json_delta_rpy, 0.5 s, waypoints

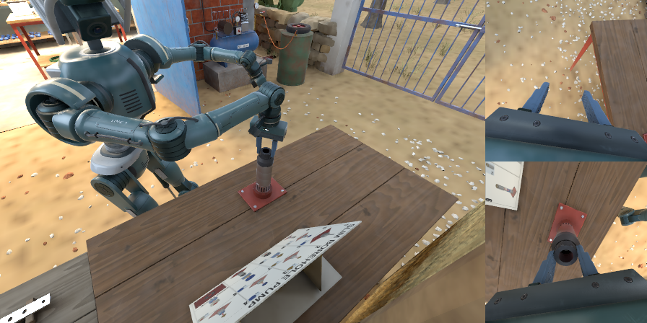R 575 -55 227, 0 -1 -100, -98 21 0, 39. L 533 441 195, 47 20 -86, 40 -91 1, 64. Base. Camera 603 -638 725, -14 71 -69, 98 18 -1

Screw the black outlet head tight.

{"right": {"position": {"x": -1.3, "y": 0.5, "z": 0.1}, "rotation": {"roll": 0.0, "pitch": 0.1, "yaw": 24.0}, "grip": 0.48}, "left": {"position": {"x": -0.3, "y": -0.3, "z": 0.5}, "rotation": {"roll": 0.0, "pitch": 0.2, "yaw": -0.8}}, "base": {"forward": 0.0, "left": 0.1, "turn_left": 0.0}}
